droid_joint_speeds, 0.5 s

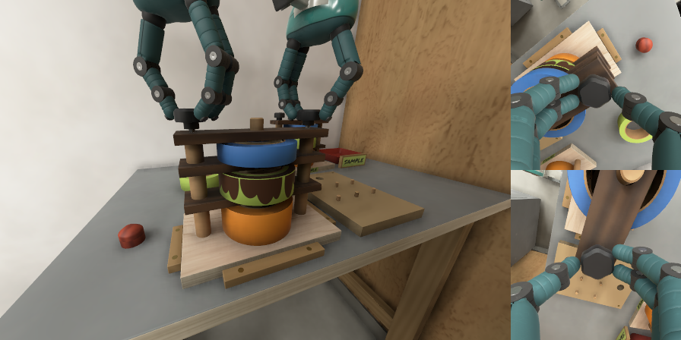R joints 107 82 -66 123 -72 94 -130, 400 -227 1015, 0 -1 -100, 96 29 0, 32, tips 0 -25 146, 12 24 147, -12 25 147. L joints 140 35 -97 94 -58 75 129, 415 -56 1018, 0 0 -100, 67 75 0, 33, tips 0 25 146, 12 -25 147, -12 -25 147. Torso joints 431. Base. Head -25 18. Camera 188 -39 1010, 86 -39 -32, -42 -91 0

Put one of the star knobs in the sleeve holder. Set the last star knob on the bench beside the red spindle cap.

[0.11, 0.02, -0.15, 0.00, 0.02, -0.07, 2.17, 0.69, 0.000, -0.003, 0.000, 0.000, 0.002, 0.000, 0.000, 0.002, 0.000, -0.26, -0.01, 0.33, -0.02, -0.25, 0.25, -2.06, 0.69, 0.000, 0.003, 0.000, 0.000, -0.002, 0.000, 0.000, 0.000, 0.000, 0.001, 0.000, 0.000, 0.000, 0.00, 0.00]
